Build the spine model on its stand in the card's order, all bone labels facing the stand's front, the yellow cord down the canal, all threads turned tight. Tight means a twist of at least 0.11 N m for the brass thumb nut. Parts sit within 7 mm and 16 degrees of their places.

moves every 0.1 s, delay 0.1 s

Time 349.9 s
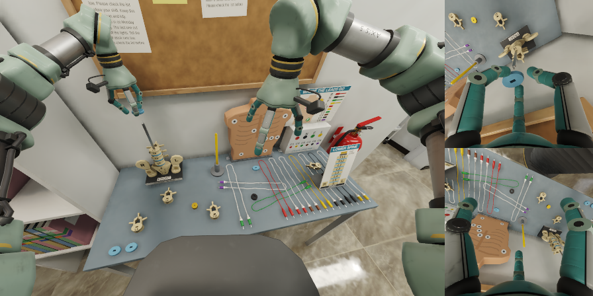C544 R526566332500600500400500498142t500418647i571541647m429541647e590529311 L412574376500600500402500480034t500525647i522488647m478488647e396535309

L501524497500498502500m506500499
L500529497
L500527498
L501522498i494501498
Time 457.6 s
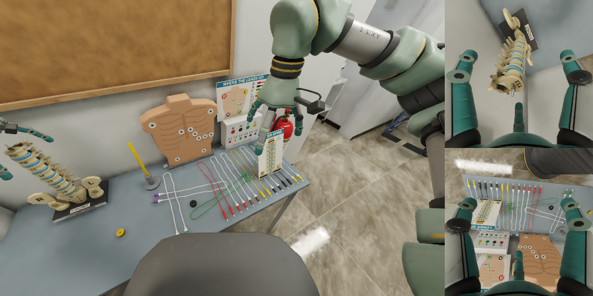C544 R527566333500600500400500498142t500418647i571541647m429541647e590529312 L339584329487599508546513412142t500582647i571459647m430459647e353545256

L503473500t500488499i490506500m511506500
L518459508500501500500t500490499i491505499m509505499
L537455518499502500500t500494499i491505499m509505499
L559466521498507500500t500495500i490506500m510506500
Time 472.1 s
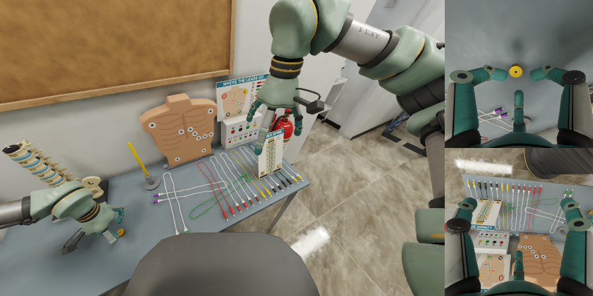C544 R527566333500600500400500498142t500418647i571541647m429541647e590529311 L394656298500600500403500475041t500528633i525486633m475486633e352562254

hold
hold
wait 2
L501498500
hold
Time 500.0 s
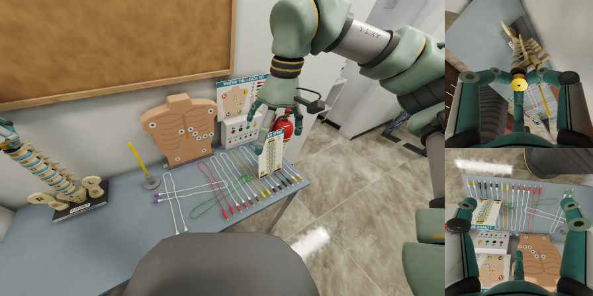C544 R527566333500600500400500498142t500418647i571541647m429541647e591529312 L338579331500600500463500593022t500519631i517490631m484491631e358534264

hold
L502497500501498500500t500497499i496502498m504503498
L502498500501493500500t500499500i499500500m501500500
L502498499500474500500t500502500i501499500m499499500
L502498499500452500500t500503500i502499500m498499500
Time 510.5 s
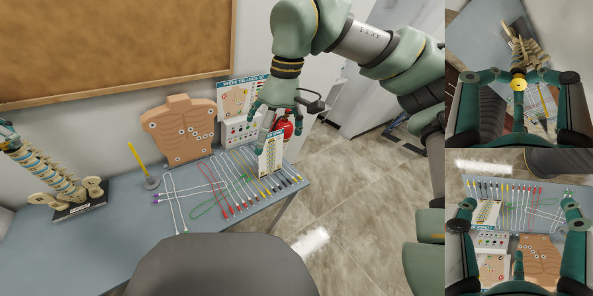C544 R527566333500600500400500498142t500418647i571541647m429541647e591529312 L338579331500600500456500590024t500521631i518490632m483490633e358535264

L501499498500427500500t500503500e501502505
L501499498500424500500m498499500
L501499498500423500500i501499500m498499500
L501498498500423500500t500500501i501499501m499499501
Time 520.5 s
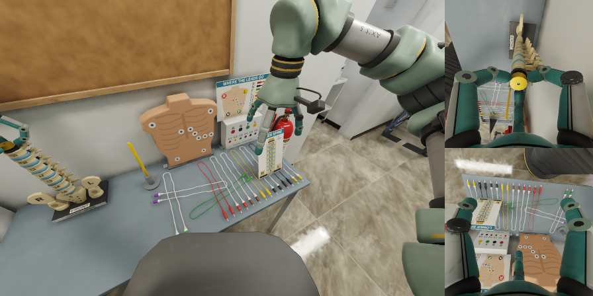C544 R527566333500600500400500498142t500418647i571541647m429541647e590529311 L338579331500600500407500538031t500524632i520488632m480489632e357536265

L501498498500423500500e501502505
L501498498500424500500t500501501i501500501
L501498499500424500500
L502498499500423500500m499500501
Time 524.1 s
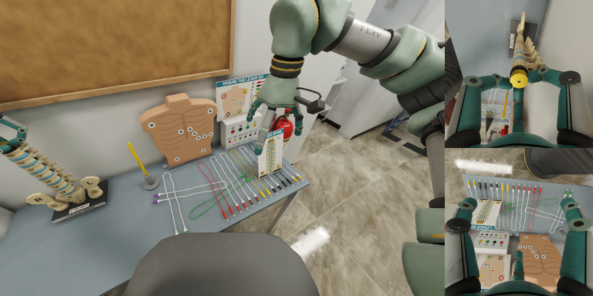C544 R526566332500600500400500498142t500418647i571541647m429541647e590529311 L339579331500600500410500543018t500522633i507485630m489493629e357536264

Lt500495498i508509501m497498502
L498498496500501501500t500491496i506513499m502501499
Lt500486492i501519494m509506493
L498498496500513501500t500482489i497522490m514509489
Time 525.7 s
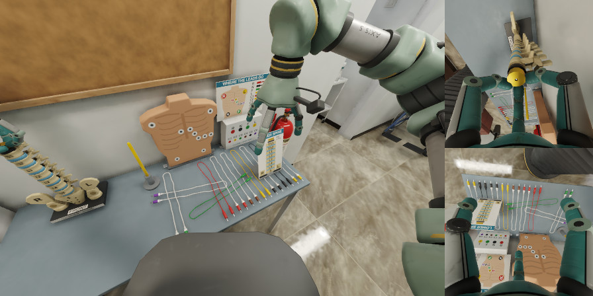C544 R526566333500600500400500498142t500418647i571541647m429541647e590529312 L339579331500600499433501574014t500518632i507483630m492495628e357535264

Lt500505500i505501499m498499498
Lt500506501i512501501m491495501
L497499498500500500500t500504501i516505502m488494503
Li516507502m488494504
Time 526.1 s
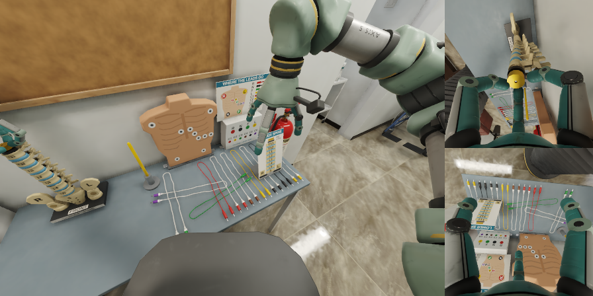C544 R526566333500600500400500498142t500418647i571541647m429541647e590529312 L338579331500600500433500574027t500524632i512479630m486491629e357536264

Li512507502m494497503
L502498499i507505501m499500502
Li499502501
Li496500500
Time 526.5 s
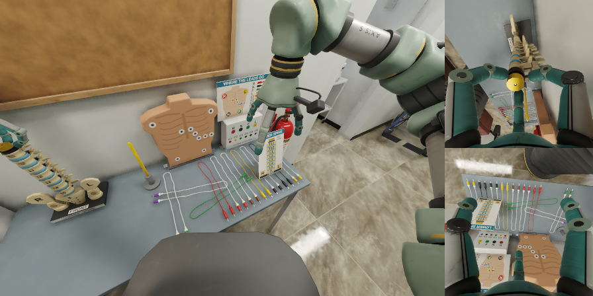C544 R527566333500600500400500498142t500418647i571541647m429541647e591529311 L338579331500600499433500574038t500526633i527489633m478487633e358535264

Li495499500
hold
Li497499500
Li497499500
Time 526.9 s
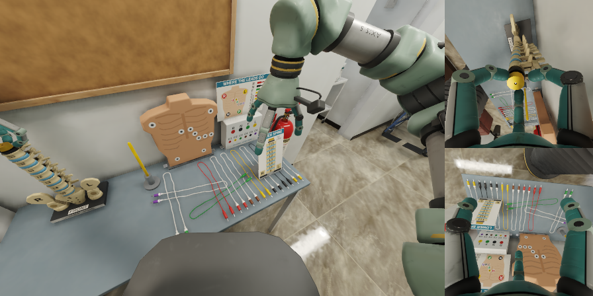C544 R527566333500600500400500498142t500418647i571541647m429541647e590529312 L338579331500600499433500574035t500525633i524488633m478488633e358535264

L501498498500497500500
L501498497500493500500i497500499
L501498495500488500500
L500498494500485500500i497501499
L500497495500487501500i498501499
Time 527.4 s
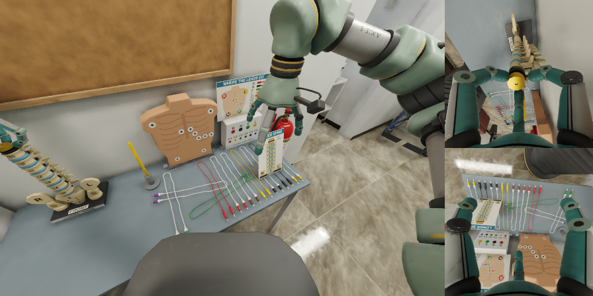C544 R527566333500600500400500498142t500418647i571541647m429541647e590529311 L338579330500600499429500570034t500525633i522487633m478488633e358536264

L500498496i500501500
L501498497500496500500i501500500
hold
Li501500500
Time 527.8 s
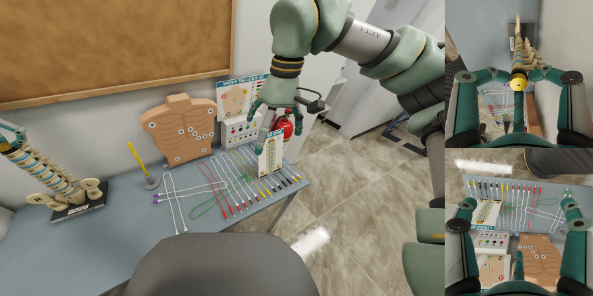C544 R527566333500600500400500498142t500418647i571541647m429541647e590529311 L338579329499600499421500562033t500525633i520488632m478488633e357536263

hold
Lt500495500i497502500m504502500
Li496503500
Lt500495500m505503500
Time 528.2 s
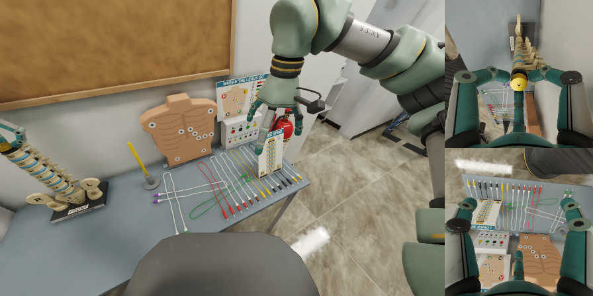C544 R527566333500600500400500498142t500418647i571541647m429541647e590529311 L338579329500600499421501561030t500523633i520488632m480489633e357536263

Lt500496500i496502500m505503500
Li496502500m501500500
Lt500499498i496502498m505503497
Lt500493494i488507492m512507491
Lt500491493i486508489m515509489
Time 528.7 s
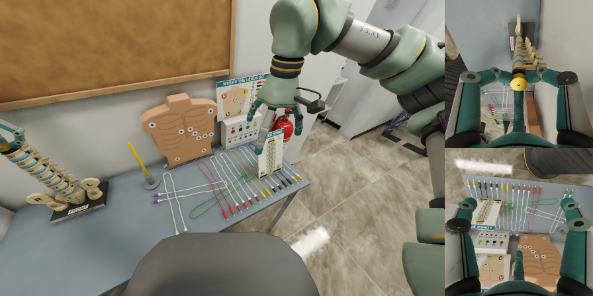C544 R527566333500600500400500498142t500418647i571541647m429541647e590529311 L338579329500600499421501561023t500520633i517490633m483490633e357536263

L501498499501501501500
L501497499501507501500
L501497499501514500500
L501497499500520500500t500490493i485509488m516509488
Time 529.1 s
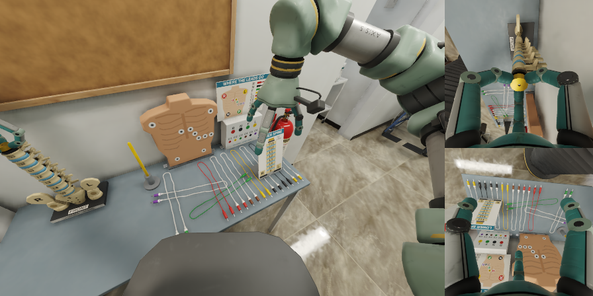C544 R527566333500600500400500498142t500418647i571541647m429541647e590529312 L338579329500600500423500564021t500519632i516490632m484491632e357536263

L501497499500523500500t500488492i483511486m518510486
L501497499500524500500i483512486m520509485
L502497499500523500500i484514486
L502497500500517500500i486515486
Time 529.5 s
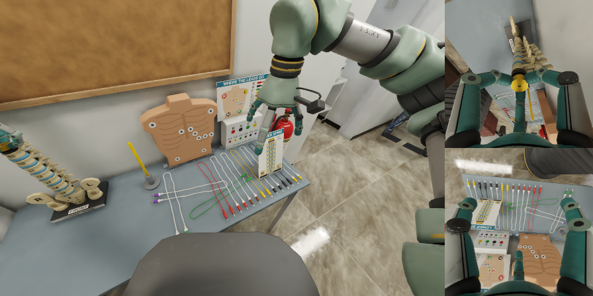C544 R527566333500600500400500498142t500418647i571541647m429541647e591529312 L338579329500600500440500580022t500519632i513488632m481493632e357536263

L503497500
Li488517486m524505484
hold
hold
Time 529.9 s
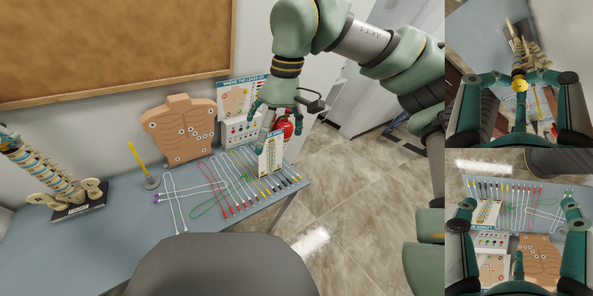C544 R527566333500600500400500498142t500418647i571541647m429541647e591529312 L338579329500600500449500586022t500519632i512487632m481494632e357536263

Lt500489493i491515490m519503488
Lt500495500i494514495m515501495
Lt500514513i511499513m496489513
Lt500542518i541482519m464476518
Lt500555513i553473513m453470514
Lt500547502i543476503m457476503
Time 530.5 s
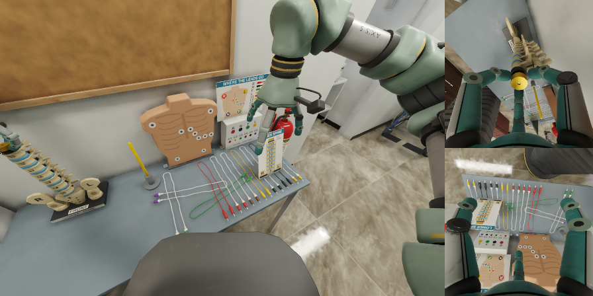C544 R527566333500600500400500498142t500418647i571541647m429541647e590529312 L338579330500600500450500586045t500534645i525485645m475485645e357535263

hold
Lt500511497i511494496m488493496
Li506497498
L502496498t500496500i499501499m501500499
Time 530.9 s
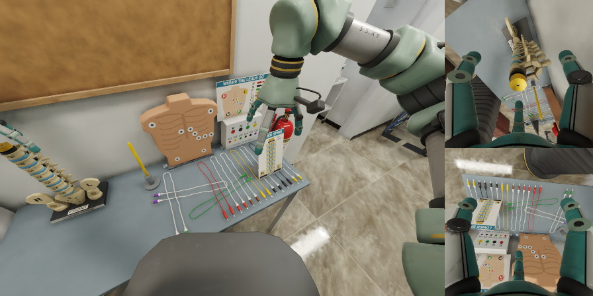C544 R527566333500600500400500498142t500418647i571541647m429541647e590529311 L338579329500600500450500587141t500580647i567461648m433461648e357535263

L502484498t500485500i490506500m509505500
L505471495501501500500t500487500m510505500
L519467481504507497500t500490499i491505499m509505499
L536472465507515493500t500495499i491505499m508505499
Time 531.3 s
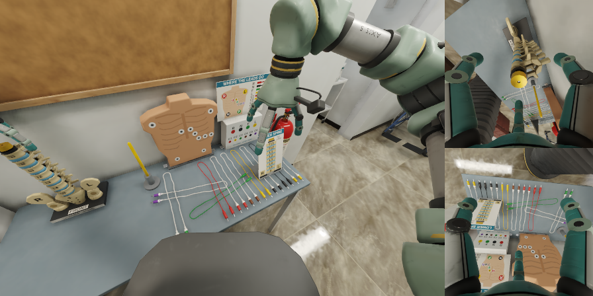C544 R527566333500600500400500498142t500418647i571541647m429541647e590529311 L338576329500600500450500587125t500569647i561465647m438464647e358534263

L553486464512526490500t500496500i491505500m509505500
L563499476517536487500t500495500i490506500m510506500
L565510497521543487500t500494500i489506500m510506500
L563515514524546488500t500492500i490506500m510506500
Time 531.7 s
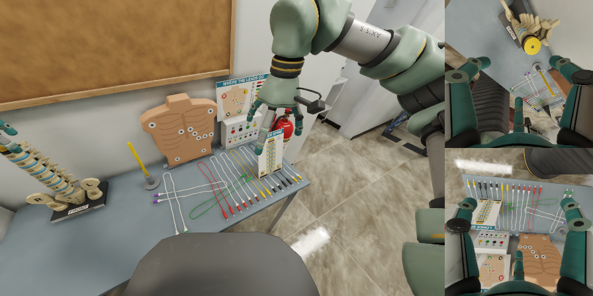C544 R527566333500600500400500498142t500418647i571541647m429541647e590529312 L351570321509599510470493595105t500563647i551471647m448470647e353539250

L559518526526547491500t500492500i490506500m510506500e496518493
L556519533528547494500t500492500i490506500m510506500e498512498
L557521538529547497500t500492500i490506500m510506500e501503508
L559523543528546501500t500492500i490506500m511506500
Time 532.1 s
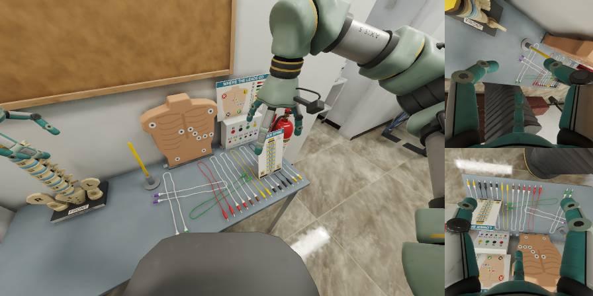C544 R527567333500600500400500498142t500418647i571541647m429541647e590529312 L370576327528593525518469593080t500554647i539478647m460477647e351546246

L562525548525540504500t500489500i490506500m511506500
L563525551520533507500t500488500i489506500m511506500
L558523548513522506500t500488500i489506500m511506500
L550520540507513504500t500488500i495503500m505503500
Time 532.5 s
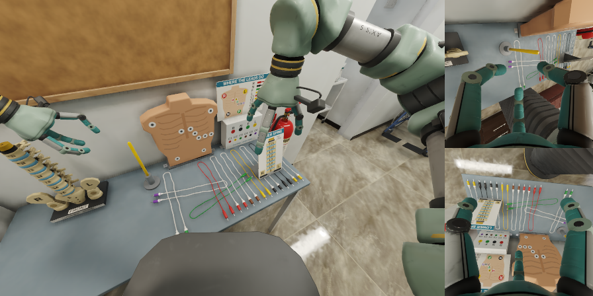C544 R527566333500600500400500498142t500418647i571541647m429541647e590529312 L389582342539586533556449565053t500541647i527484647m473484647e353544254

L535514527t500487500i496503500m505503500
L520507514502502500500i499501500m501501500
Lt500495498i491505497m509506497
Lt500498500i499500500m501501500
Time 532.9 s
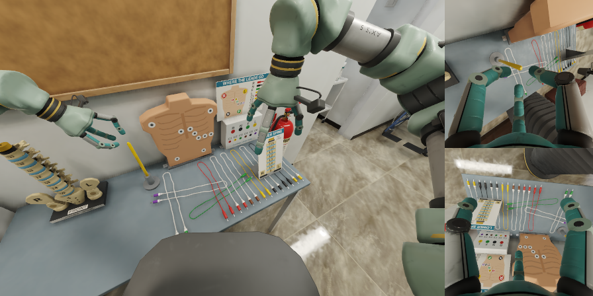C544 R527566333500600500400500499142t500418647i571541647m429541647e590529311 L401588352540585534565448555033t500527647i521488647m479488647e356541264

L502499499t500495498i494503497m506504497
Lt500488496i489506494m512506494
L505503501t500499501i503499501m498498501
L511514504i506497503
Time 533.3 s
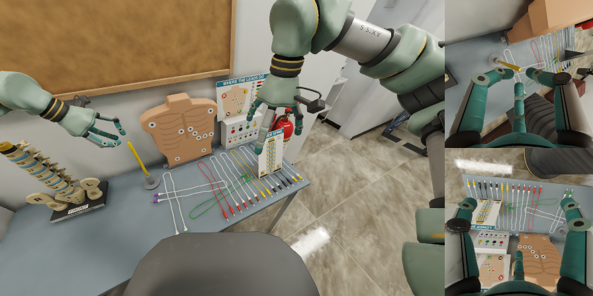C544 R527566333500600500400500498142t500418647i571541647m429541647e590529312 L402588353540585534565447554018t500520645i514492644m486492644e357541265

L516523507t500505503m491495504
L517526508
L513521507500500500500
L508513504
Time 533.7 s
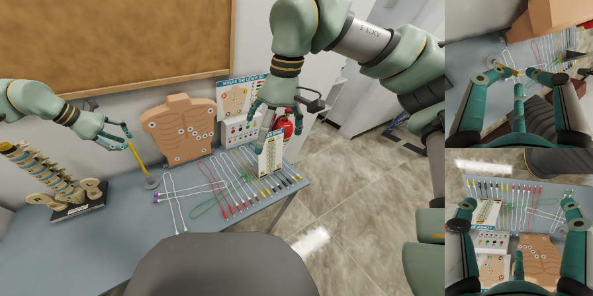C544 R527566333500600500400500498142t500418647i571541647m429541647e590529311 L405594355540585534565447554028t500522647i519489647m481489647e357542268

hold
hold
hold
Lt500497500i498501500m502501500
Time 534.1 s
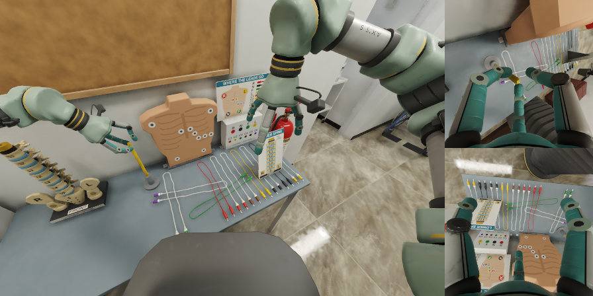C544 R527566333500600500400500498142t500418647i571541647m429541647e590529311 L407598356540585534565447554028t500522647i519489647m481489647e358543270

Lt500494500i495502500m504503500
hold
Lt500494500i495503500m505503500
Lt500495500i495503500m505503500
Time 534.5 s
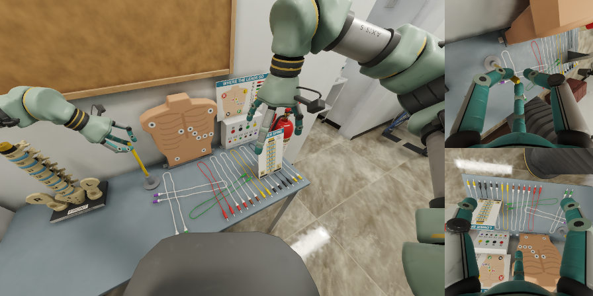C544 R527566333500600500400500498142t500418647i571541647m429541647e590529311 L407598356540585534565447554019t500517647i515491647m484491647e358543270

Lt500498500i498502500m503501500
Lt500494498i493504497m507504497
Lt500499500i498501500m503501500
L502497499i498501500
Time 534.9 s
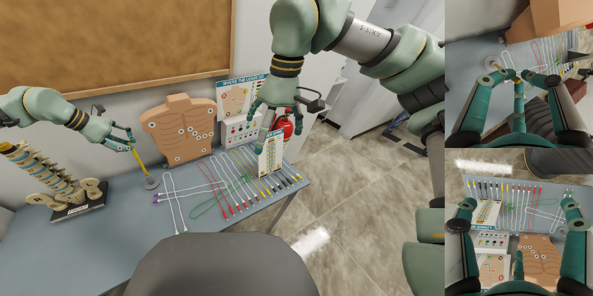C544 R527566333500600500400500498142t500418647i571541647m429541647e590529311 L407598356540585534565447554010t500511646i512494647m488494647e358543270

L502488499i498500500
L502474499t500501500i497501499m503501499
L501455499i496501499e504481501
L501438498m504501498
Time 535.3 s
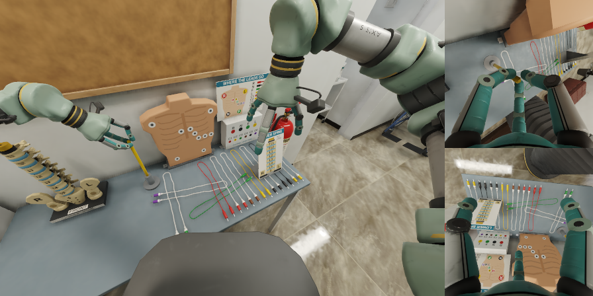C544 R527566333500600500400500498142t500418647i571541647m429541647e590529311 L407594356541585534565447554011t500512647i513493648m487493648e358542270

L495427497499497502500i496501498
L489423495498493504500
L478424492497486506500i495500498
L469426489496480508500m504500498
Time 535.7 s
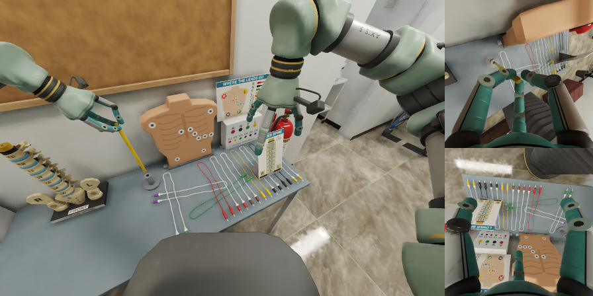C544 R527566333500600500400500498142t500418647i571541647m429541647e590529311 L405573356537586535564449558011t500513647i512494647m488494647e360534269

L462429486496473510500i495500498m505500498e512459490
L458432485496468511500e514457489
L455434484497464510500e514461490
L454435484499461510500i495501497e514467493
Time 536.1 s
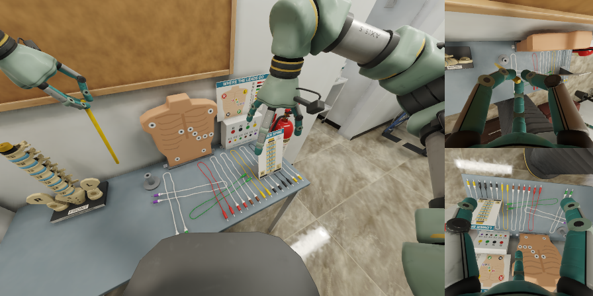C544 R527566333500600500400500498142t500418647i571541647m429541647e590529311 L392551352518590539549457576011t500513647i512493647m488493647e363523265

L452436484502459508500i494501497m506501497e513473495
L451438484504459506500e513476496
L448440484505460503500e512479497
L445443483506462499500e512480499
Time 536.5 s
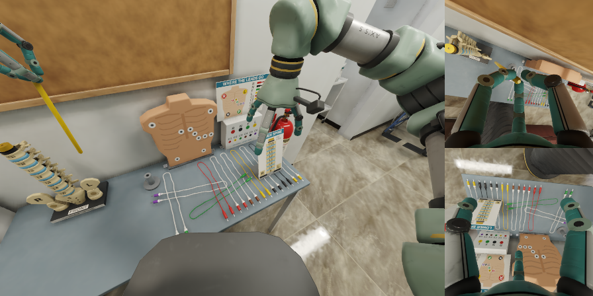C544 R527566333500600500400500498142t500418647i571541647m429541647e590529312 L376532348493590543516458589010t500513647i512493647m488494647e366513262

L441447482506466496500m506501498e512483501
L438451481506470493500i493502498e514482504
L437459481505476492500m507501498
L436466481504481493500
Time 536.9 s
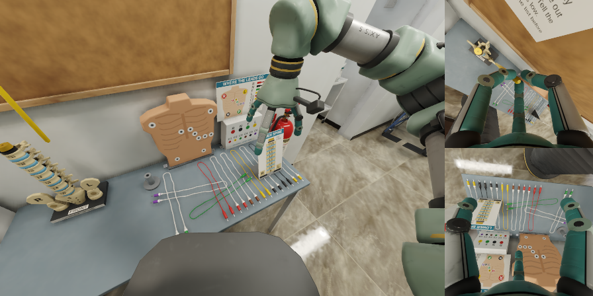C544 R527566333500600500400500498142t500418647i571541647m429541647e590529312 L357515343482588544481453586010t500513647i512493647m488494647e369508261

L441475482503487495500i493502497
L448484484502491497500
L463491487
Lm508501497
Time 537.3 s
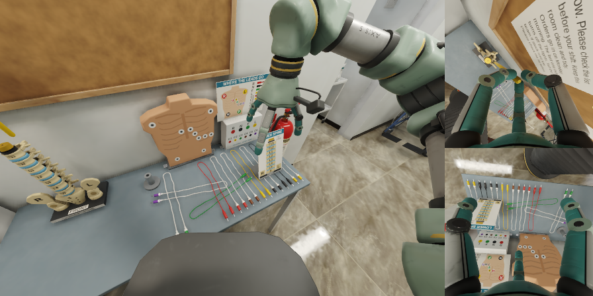C544 R527566333500600500400500498142t500418647i571541647m429541647e590529312 L338508338482588544466452581010t500513647i512494647m488494647e375502264

L492498496i492501496
hold
Lm508501496
hold
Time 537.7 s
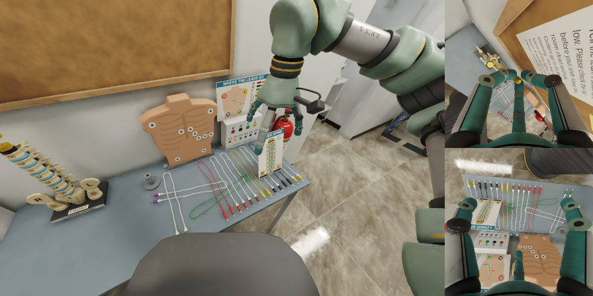C544 R527566333500600500400500498142t500418647i571541647m429541647e590529311 L334507337481588544465452580010t500513647i512494647m488494647e377501266

L502498498
hold
Li491501496m509500496
hold
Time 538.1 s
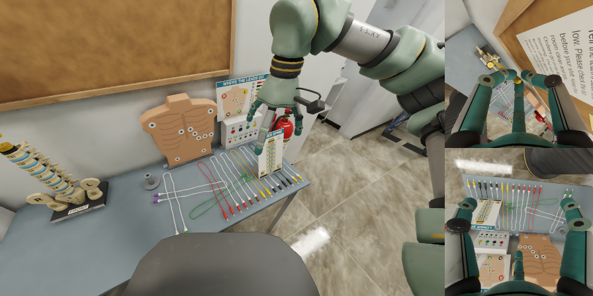C544 R527566333500600500400500498142t500418647i571541647m429541647e590529311 L334507337481588544465452580010t500513647i512494647m488494647e377501266

hold
hold
Li491500497
hold
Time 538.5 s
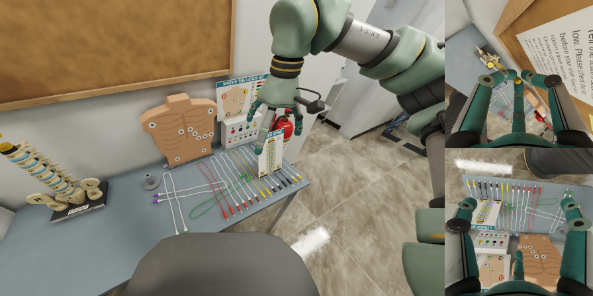C544 R527566333500600500400500498142t500418647i571541647m429541647e590529312 L334507337481588544465452580010t500513647i512494647m488493647e377501266

hold
hold
Li490501496m510501497
hold
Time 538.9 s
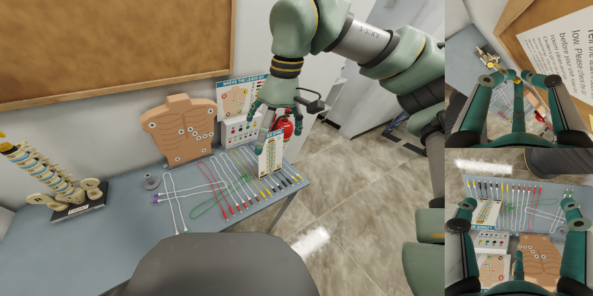C544 R527566333500600500400500498142t500418647i571541647m429541647e590529311 L334507337481588544465452580010t500513647i512493647m489493647e377501266

Lm510502496
Li490502496
hold
Li489502495
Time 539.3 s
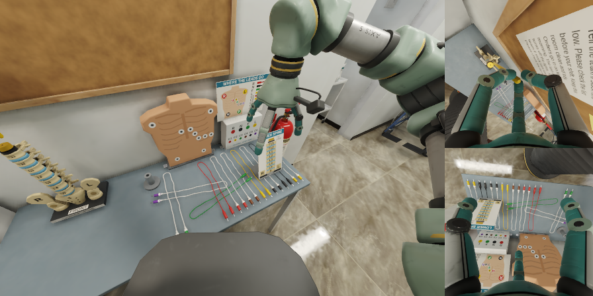C544 R527566333500600500400500498142t500418647i571541647m429541647e590529311 L334507337481588544465452580010t500513647i512493647m489493647e377501266

hold
Lm510503495
Li489502495
hold
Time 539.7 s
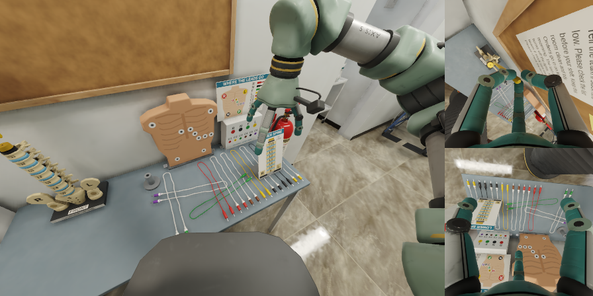C544 R527566333500600500400500498142t500418647i571541647m429541647e590529311 L334507337481588544465452580010t500513647i512493647m488493647e377501266

hold
hold
Lm511502495
Li489503495
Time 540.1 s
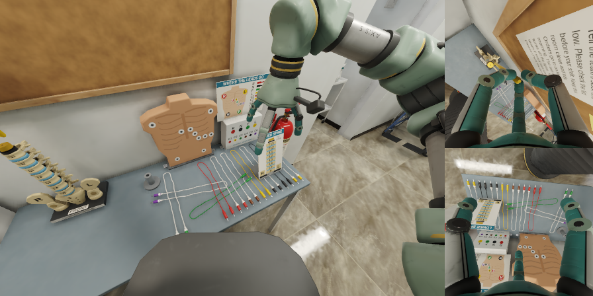C544 R527566333500600500400500498142t500418647i571541647m429541647e590529312 L334507337481588544465452580010t500513647i512493647m488494647e377501266

hold
hold
Li488502495
hold
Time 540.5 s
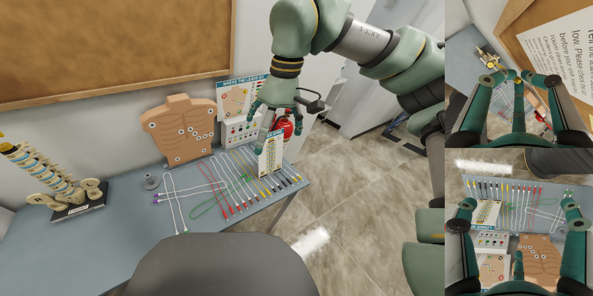C544 R527566333500600500400500498142t500418647i571541647m429541647e590529312 L334507337481588544465452580010t500513647i512494647m489494647e377501266

hold
Li488502494
Lm512501494
L502500498
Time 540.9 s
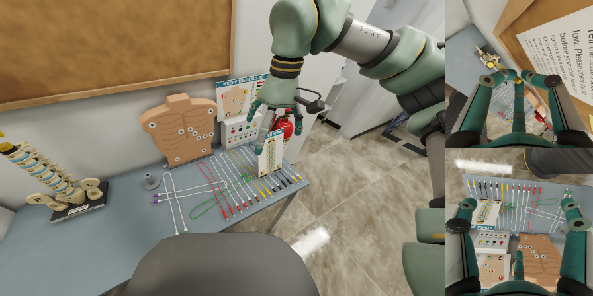C544 R527566333500600500400500498142t500418647i571541647m429541647e590529312 L334507337481588544465452580009t500513647i511494647m488494647e377501266

L502502497501500501500
L502505496
L502507496502500501500
L502509496i488501495
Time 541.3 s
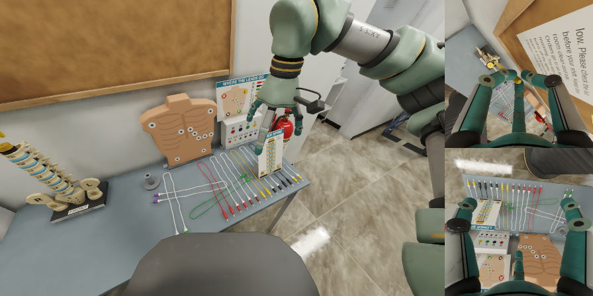C544 R527566333500600500400500498142t500418647i571541647m429541647e590529311 L334508336480587545465451580009t500513647i511494646m488494646e375502264

L502511497501500501500
L503513498
L503515499
L502516498m513501495
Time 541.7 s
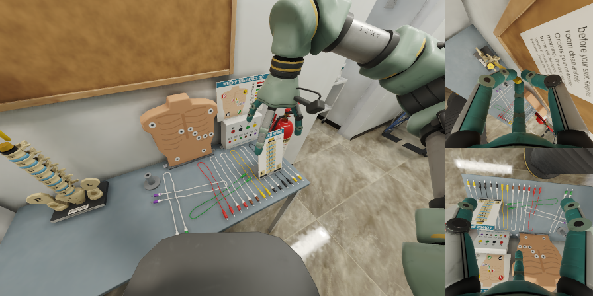C544 R527566333500600500400500498142t500418647i571541647m429541647e590529312 L335512336479587545466450580009t500513647i511494647m488494646e370506260

L502516498
L502514498501500500500
L502510498
L502504498
